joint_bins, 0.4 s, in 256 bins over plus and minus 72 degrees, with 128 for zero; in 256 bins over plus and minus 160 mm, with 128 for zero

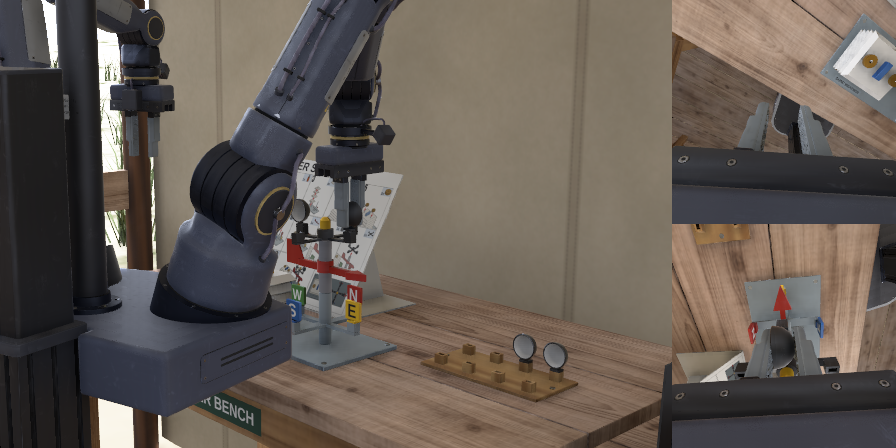R joints 6 21 24 113 -33 59 142, 392 -160 235, 0 0 -100, -97 26 0, 20. L joints -25 9 -32 101 -16 70 11, 403 299 316, -1 0 -100, 21 -98 0, 31. Torso joints 576. Base. Camera -960 -997 533, 83 53 -19, 54 -84 0

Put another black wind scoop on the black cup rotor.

128 129 127 129 127 126 129 0 128 128 128 128 128 128 128 71 128 128 128 128
